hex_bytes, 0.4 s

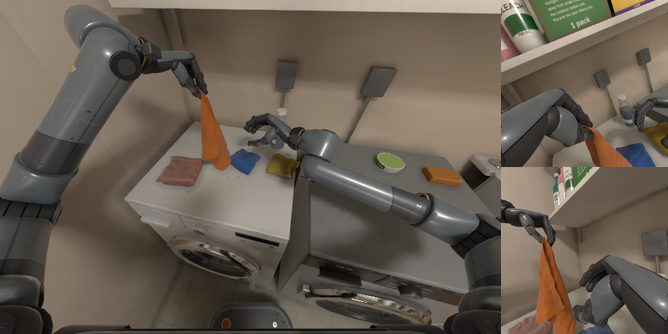R 0 316 450, -84 53 13, -15 -45 88, 35, tips 17 20 123, 26 72 124, 6 72 124, -15 72 121. L -140 189 482, 36 91 21, -32 33 -89, 0, tips 16 -37 125, 24 -52 125, 6 -51 125, -13 -47 121. Base. Head 0 46. Camera 1366, 0 72 70, 100 0 0

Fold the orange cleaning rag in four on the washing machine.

8658048A78D38B9977AEE80281F7F27FD8028008007F78038008008007EF7DD7FD75B8D1A4AFFF800800800800800800800800800800800800800800800800800
